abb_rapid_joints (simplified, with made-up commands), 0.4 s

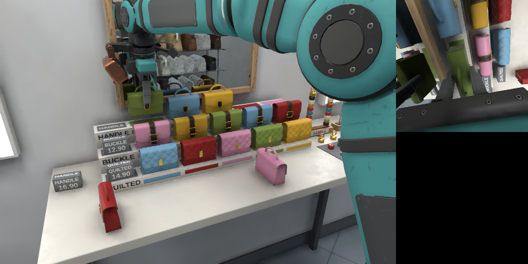R joints -13 18 74 -2 79 -75, 851 174 215, 15 0 -99, -99 3 -15, 30. Base. Camera 77 345 436, 84 -37 -40, -41 -91 -1
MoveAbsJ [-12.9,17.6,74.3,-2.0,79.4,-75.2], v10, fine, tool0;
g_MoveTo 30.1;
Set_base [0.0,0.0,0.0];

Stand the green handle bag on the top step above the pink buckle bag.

MoveAbsJ [-12.9,17.7,76.3,-2.0,77.1,-75.2], v40, fine, tool0;
g_MoveTo 20.5;
Set_base [-0.1,0.0,0.0];
